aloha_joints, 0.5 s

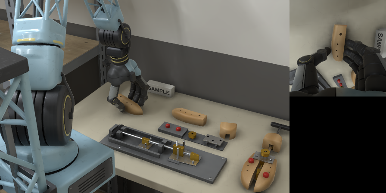R joints -38 32 -17 126 14 15 21, 578 193 36, 17 -3 -98, 97 -18 18, 42, tips 0 -34 176, 30 31 178, 0 31 178, -30 31 178. Torso joints 469. Camera -390 -672 795, 67 55 -49, 63 -78 -1
[-0.659, 0.557, -0.299, 2.208, 0.241, 0.254, 0.368, 0.28, 0.000, -0.034, 0.176, 0.030, 0.031, 0.178, 0.000, 0.031, 0.178, -0.030, 0.031, 0.178, 0.469]

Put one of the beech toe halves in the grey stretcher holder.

[-0.659, 0.557, -0.299, 2.208, 0.241, 0.254, 0.367, 0.11, 0.000, -0.014, 0.171, 0.030, 0.018, 0.176, 0.000, 0.018, 0.176, -0.030, 0.018, 0.176, 0.469]
